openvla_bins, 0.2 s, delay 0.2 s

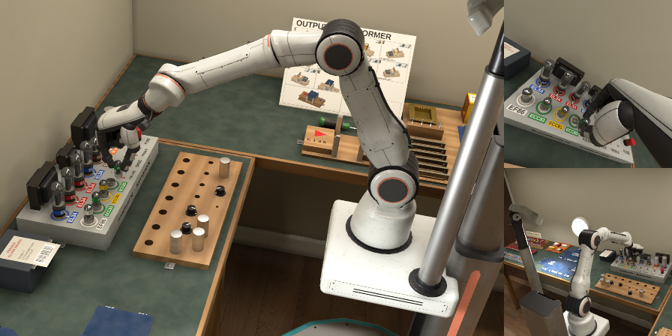R -351 -13 1727, -10 81 58, -94 -26 20, 5, tips 22 48 176, 24 84 178, 9 64 89, -15 61 79, -31 60 72. Base. Camera 1152, 9 -81 -58

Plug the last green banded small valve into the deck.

127 130 129 127 130 129 0 128 128 128 128 128 128 128 128 128 128 128 128 128 128 128 128 128 128
